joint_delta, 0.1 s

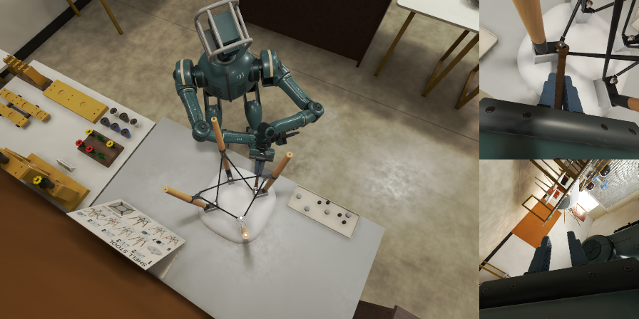R joints 82 -10 -109 76 35 21 86, 325 328 788, -24 96 -10, -77 -13 62, 28. L joints 76 36 -64 106 -126 79 53, 568 97 852, 63 -24 -74, -24 -97 11, 12. Torso joints 185. Base. Camera 1003 37 2003, -41 -2 -91, 9 99 -6

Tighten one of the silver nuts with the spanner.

L499501501500503497495488
